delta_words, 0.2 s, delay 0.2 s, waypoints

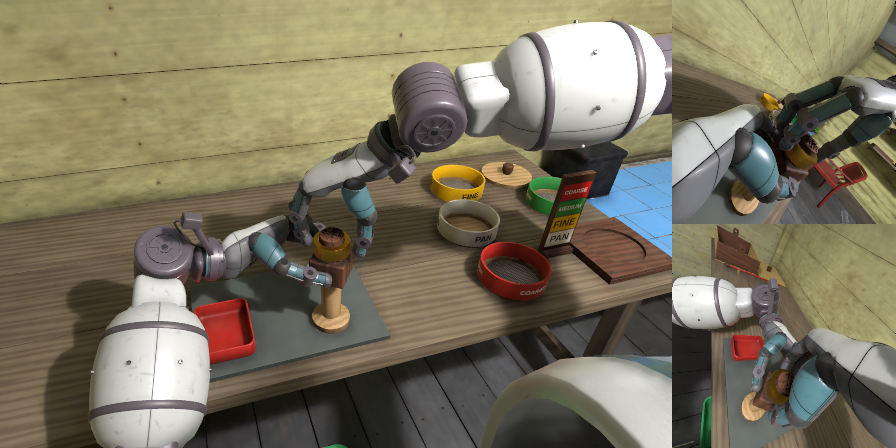R 3 433 572, 1 100 0, -92 1 38, 63, tips 21 16 154, 30 100 155, 6 100 155. L -5 484 575, 92 26 -29, -30 -1 -95, 52, tips 21 -22 153, 29 -94 154, 5 -94 154. Base. Camera 622, 1 58 82, 100 -1 0

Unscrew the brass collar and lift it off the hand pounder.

R left 3 away 1 cw 42 open 1t500500500i500500500m500500500 L away 1 close 14t501468492i500522495m501513496 B500500500
